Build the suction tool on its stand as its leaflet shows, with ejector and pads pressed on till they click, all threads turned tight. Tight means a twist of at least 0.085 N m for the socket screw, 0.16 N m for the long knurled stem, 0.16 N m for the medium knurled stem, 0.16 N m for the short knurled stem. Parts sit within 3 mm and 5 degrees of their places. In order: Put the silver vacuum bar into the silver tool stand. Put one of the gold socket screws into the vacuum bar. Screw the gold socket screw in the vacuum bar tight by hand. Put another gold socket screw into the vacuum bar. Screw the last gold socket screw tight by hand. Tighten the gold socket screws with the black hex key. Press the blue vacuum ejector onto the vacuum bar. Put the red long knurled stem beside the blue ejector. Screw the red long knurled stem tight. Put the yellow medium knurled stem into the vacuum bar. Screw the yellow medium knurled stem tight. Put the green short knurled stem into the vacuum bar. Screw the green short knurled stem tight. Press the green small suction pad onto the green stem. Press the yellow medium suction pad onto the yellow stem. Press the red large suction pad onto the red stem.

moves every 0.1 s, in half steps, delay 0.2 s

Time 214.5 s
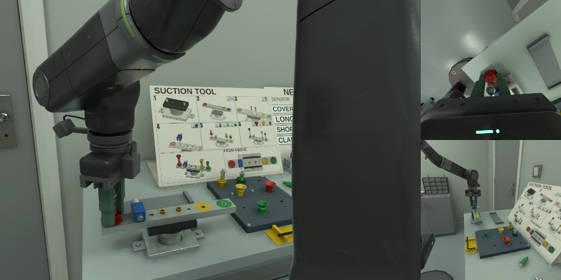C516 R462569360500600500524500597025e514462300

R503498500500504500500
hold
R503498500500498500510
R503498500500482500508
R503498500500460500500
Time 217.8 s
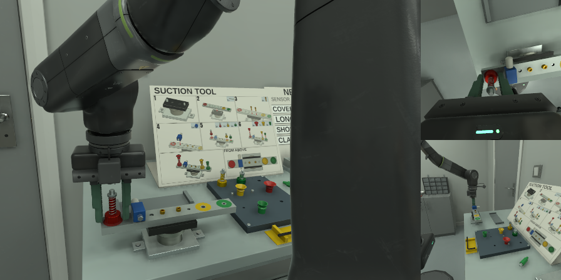C516 R462569360501600500591499540033e513462300

R501500498
hold
hold
hold
R501498498500518500467
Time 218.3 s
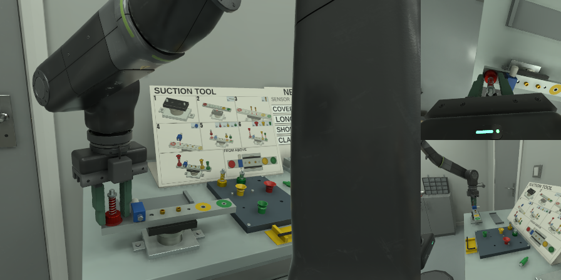C516 R462569360500600500574500567033e514462300

R501498498500540500500
R501498498502564501500
R501500498502584501500
R501500498500604500500
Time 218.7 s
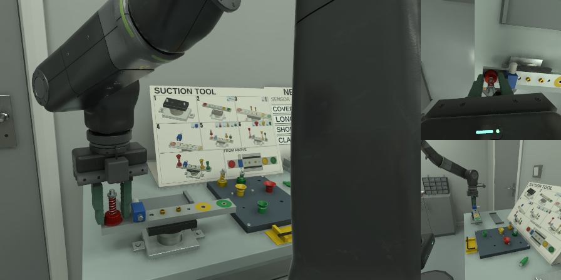C516 R462569360500600500586500551033e514462300

R501500498500616500500
R501500498500620500500
R500500500500620500500
R500500500500622500500
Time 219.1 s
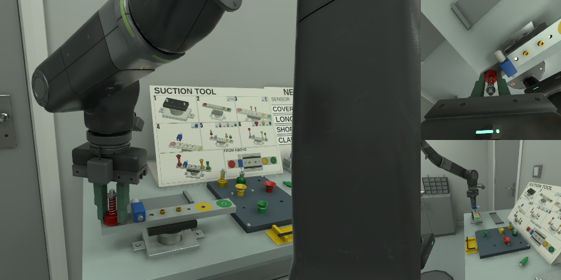C516 R462569359500600500597500476025e514462300

R500500500500622500500
R500500500500622500500
R502500501500622500500
R502500501500622500500
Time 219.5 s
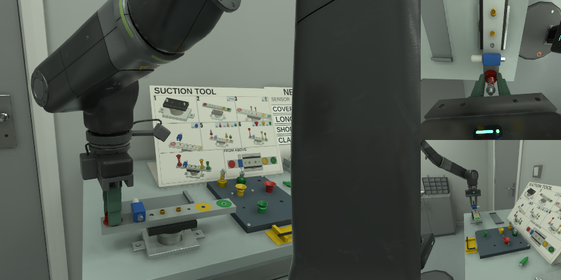C516 R462569360500600500541500409025e513462300

R502500501500620500500
R502500501500620500500
R503500500500622500500
R503500500500622500500
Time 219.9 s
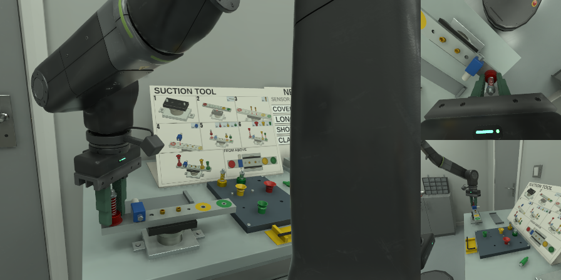C516 R462569360500600500455500411025e513462301

R503500500500622500500
R503500500502622501500
R503500500502622501500
R503500500500620500500
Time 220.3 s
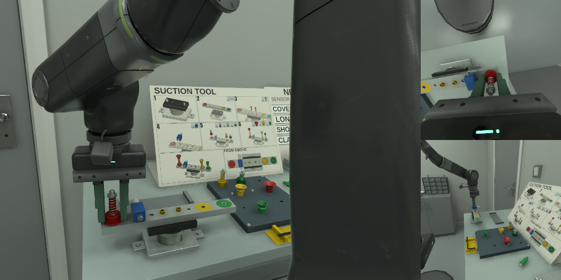C516 R462569360500600500402500480025e513462301

R503500500500620500500
R503500500500622500500
R503500500500622500500
R503500500500622500500
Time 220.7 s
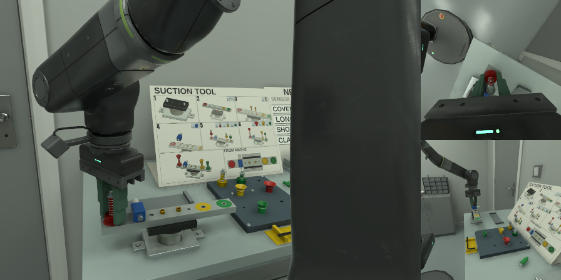C516 R462569360500600500423500564025e513462301

R501500498500622500500
R501500498500622500500
R501500498500612500500
R503500500500570500500
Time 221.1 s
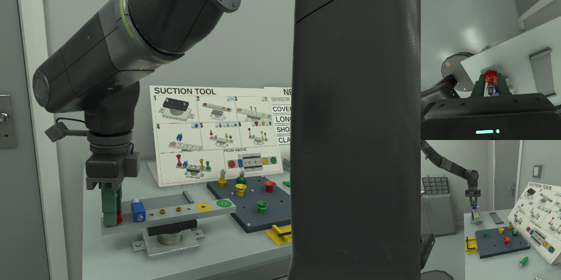C516 R462569360500600500502500600025e513462301

R503500500500526500500
hold
hold
R503500500500482500510
